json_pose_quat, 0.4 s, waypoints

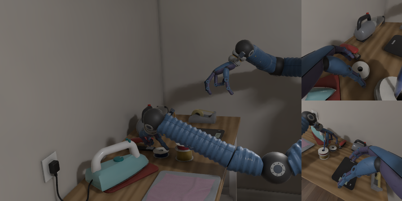R 739 8 243, 0 42 -91, 100 0 0, 86, tips 15 -9 142, 24 92 142, 6 92 142, -9 32 70. L 984 249 57, -21 -45 -87, -91 42 0, 86, tips 15 9 141, 24 -92 142, 7 -92 142, -9 -31 70. Camera 507 1638 684, 33 -91 -27, -95 -32 -7
{"right": {"position": [0.739, 0.008, 0.243], "rotation": [0.153, -0.691, -0.690, -0.154], "gripper": 0.086, "thumb": [0.015, -0.009, 0.142], "index": [0.024, 0.092, 0.142], "middle": [0.006, 0.092, 0.142], "ring": [-0.009, 0.032, 0.070]}, "left": {"position": [0.984, 0.249, 0.057], "rotation": [0.217, 0.519, -0.815, 0.139], "gripper": 0.086, "thumb": [0.015, 0.009, 0.141], "index": [0.024, -0.092, 0.142], "middle": [0.007, -0.092, 0.142], "ring": [-0.009, -0.031, 0.070]}}

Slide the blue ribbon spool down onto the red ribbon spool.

{"right": {"position": [0.739, 0.010, 0.243], "gripper": 0.085, "thumb": [0.015, -0.008, 0.142]}, "left": {"position": [0.976, 0.232, 0.022], "middle": [0.007, -0.091, 0.142]}}
